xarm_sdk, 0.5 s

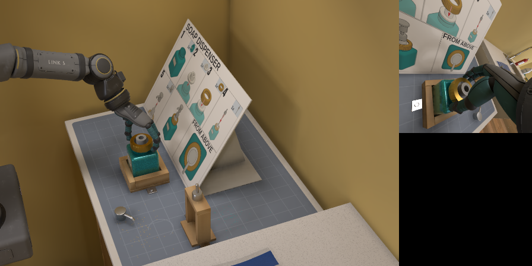R 491 -6 113, -1 1 -100, 66 -75 -2, 62, tips 13 2 105, 20 77 105, 5 76 105. Base. Camera 230 -1149 1069, 27 73 -63, 94 -35 -1
arm.set_servo_cartesian([491.3, -5.7, 112.9, -179.0, 0.2, 41.5])
arm.set_gripper_position(651)
arm.move_thumb(12.7, 2.3, 104.7)
arm.move_index(20.5, 76.8, 105.3)
arm.move_middle(5.0, 76.4, 105.0)
base.move(0.0, 0.0, 0.0)

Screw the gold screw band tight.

arm.set_servo_cartesian([490.7, -5.9, 113.3, -179.6, -0.1, 97.7])
arm.set_gripper_position(657)
arm.move_thumb(12.0, 2.6, 104.6)
arm.move_index(20.5, 77.0, 105.3)
arm.move_middle(5.0, 76.6, 105.0)
base.move(0.0, 0.1, 0.0)
